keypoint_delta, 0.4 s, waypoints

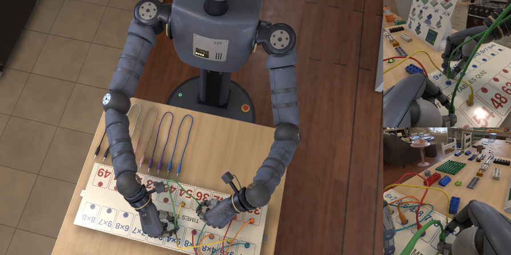R -72 1212 143, 59 81 0, 0 0 -100, 1, tips 15 35 125, 16 57 126, 7 44 65, -10 42 58, -21 41 53. L 14 1212 203, -47 81 34, 58 0 81, 1, tips 14 -35 125, 16 -57 126, 7 -44 65, -10 -42 58, -22 -41 52. Base. Camera 1291, -1 93 37, 100 1 0

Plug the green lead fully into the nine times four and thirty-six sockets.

R501500500498500496498500505t501507498i501493498m500501500r500500500l500500500 L500500500497500497502500504t502492498i501508497m500500500r499500501l500500500 B500500500
